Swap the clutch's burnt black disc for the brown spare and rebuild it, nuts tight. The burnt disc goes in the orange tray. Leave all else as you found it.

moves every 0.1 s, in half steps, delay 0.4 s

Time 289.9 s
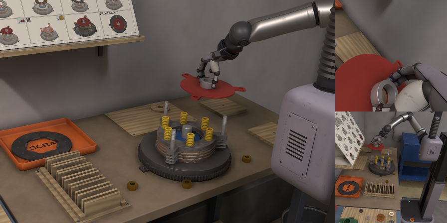C524 R538623571500600500442500581039t513512605i520564605m504564605r492536547e623550537

R464498409
R474504433e448502494
R485514459e462512504
R495522481t502540485e469518511
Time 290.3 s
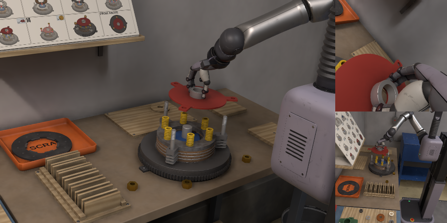C524 R530623553500600500442500581039t513512605i520564605m504564605r492536547e613545533

R499516491e478514510
R502506494e485512509
Re489508506
hold
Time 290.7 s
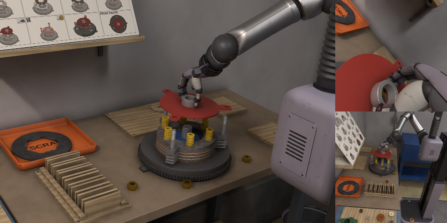C524 R525625543500600500442500581039t513512605i520564605m504564605r492536547e607544531

hold
hold
hold
R502496494
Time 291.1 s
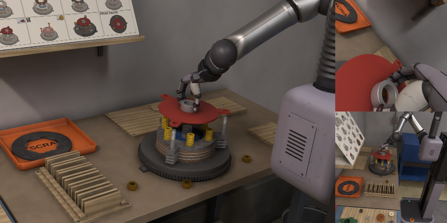C524 R525627542500600500442500582039t512513605i520564605m504565606r492536547e606544532

R504496495
hold
hold
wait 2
R500496494
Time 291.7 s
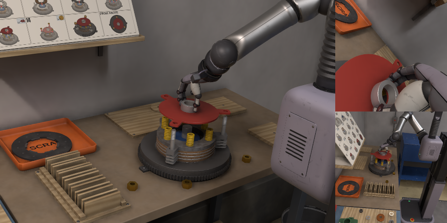C524 R525627542500600499442500581039t512513605i520564605m504565606r492536547e606544532

R500498494
R500500494503500499500
R502500496503502499500
R502502496
R500502496501502498500
R500502496501502498500
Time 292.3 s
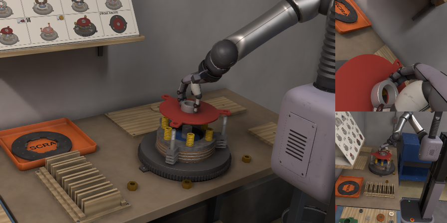C524 R525628542500600500442500581039t512513605i520564605m504565606r492536547e606544532

R500500496501502498500
hold
R502496494
hold
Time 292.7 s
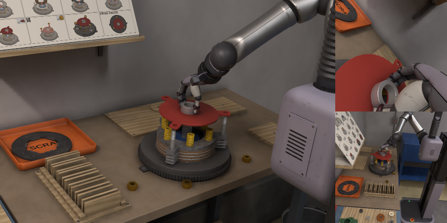C524 R525629542501600500443500582039t512513605i520564605m504565606r492536547e604545532

hold
hold
hold
hold
hold
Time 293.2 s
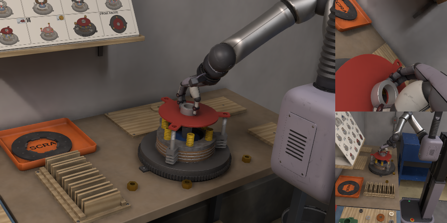C524 R525630542501600501443500582039t512513605i520564605m504565606r492536547e604545531

R502494496503502499500
hold
hold
hold
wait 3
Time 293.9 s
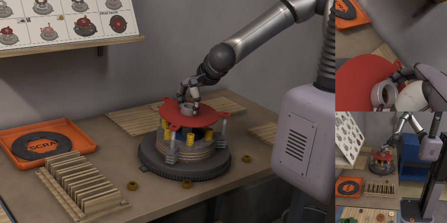C524 R525630542502600501444500583039t512513605i520564605m504565606r492536547e603544531

R502498494
R502500494
R502504494
R502504494
R502506496
R502506496
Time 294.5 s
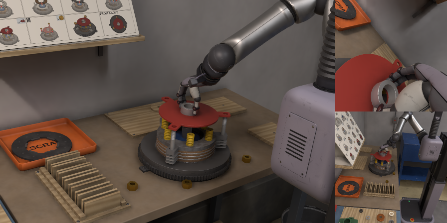C524 R525630542502600502444500583039t512513605i520564605m504565606r492536547e603544531

hold
hold
hold
hold
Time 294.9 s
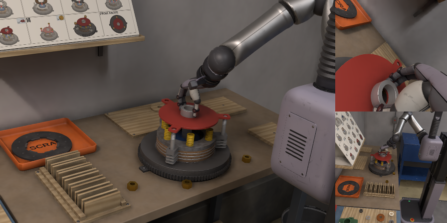C524 R525632542502600501444500583039t512513605i520564605m504565606r492536547e602545532

R500504494
R500514496
R500522496
R502528496t502531491i498485497m500484495
R502520494t500511499i499495500m501494499
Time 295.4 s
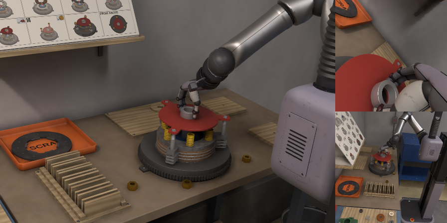C524 R525632542502600502444500583039t512513605i520564605m504565606r492536547e602545532

Rt500499500i500501500m500501500
R502504494499500497500t500498500i500502500m500502500
Rt500497500i500503500m500503500
Rt500496500i500503500m500503500
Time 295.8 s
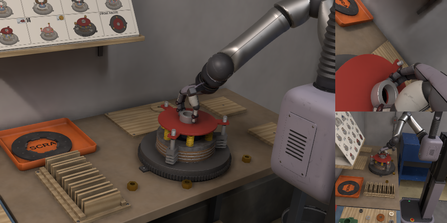C524 R525637542502600502444500583040t512512605i519564606m504565606r492536547e599547533

Rt501490499i500511499m500511499r500499504
Rt501492499i500509499m501509499r500498505
Rt501496500i500505500m501505500r500498506
Rm501499500r500499505
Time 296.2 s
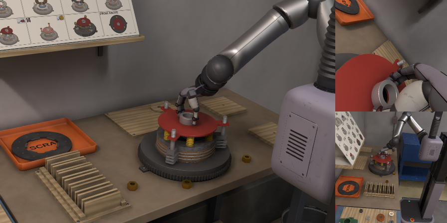C524 R525637542502600501444500583046t512509605i520568606m504569606r492536547e599547532

Rt500501500
hold
Rt500501500r500500501
hold
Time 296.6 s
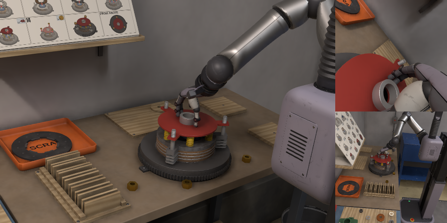C524 R525637542503600501444500583063t513501604i520576605m505577606r492533552e599547533

hold
R502486496499498502500
R503470497
R503452497498496504500
R505442498
R503444497498496504500e528494501
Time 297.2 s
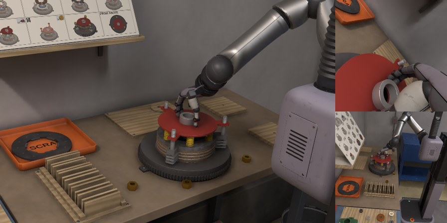C524 R525637542502600501444501583061t513503604i520576606m506576605r492533555e599547532

R503454497e521500502
R502472496
R502488496
hold
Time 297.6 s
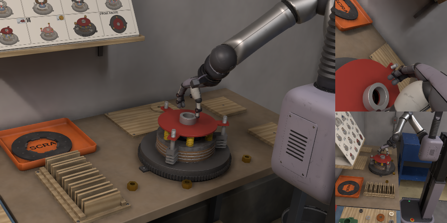C524 R526628542500600500442500582061t513503604i520576606m506576605r492533555e605544531

hold
hold
B498504500
B494514500
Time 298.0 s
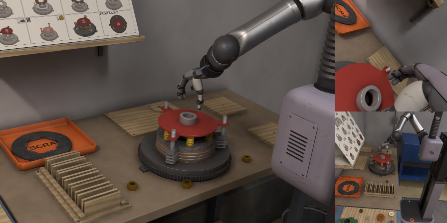C524 R526624542500600500442500581061t513503604i520576606m506576605r492533555e608543531

B488528500
B483540500
B478548501
B476550501
B477546499
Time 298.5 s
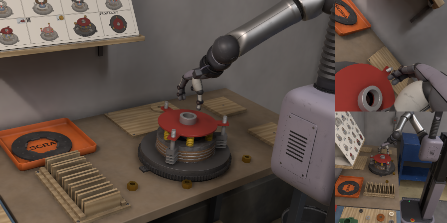C524 R525624540499600499442500581061t513503604i520576606m506576605r492533555e604543525

R496510514500500500500 B483537500
B491525500
B498510500
hold
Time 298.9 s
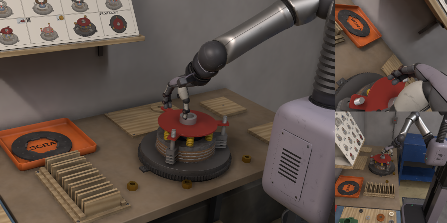C524 R513623517500600501441499581061t513503604i520576606m506576605r492533555e591544506

hold
hold
hold
hold
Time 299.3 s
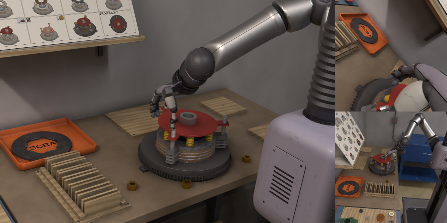C524 R507624510500600501441499581061t513503604i520576606m506576605r492533555e587545500

hold
hold
Rm500499500
Rt500497500i499504500m499489497
